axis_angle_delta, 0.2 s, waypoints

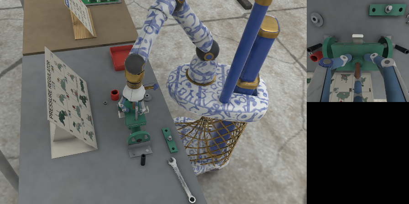R 353 355 144, 0 0 -100, 10 100 0, 38, tips 0 -26 146, 23 13 147, -24 14 146. Base. Camera 221 1095 1063, 4 -65 -76, -99 -14 7

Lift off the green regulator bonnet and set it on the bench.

gripper: 2.9; thumb: 0.0 0.5 0.0; index: -0.5 -0.3 0.0; middle: 0.4 -0.3 0.0
base: 0.0 0.0 0.0
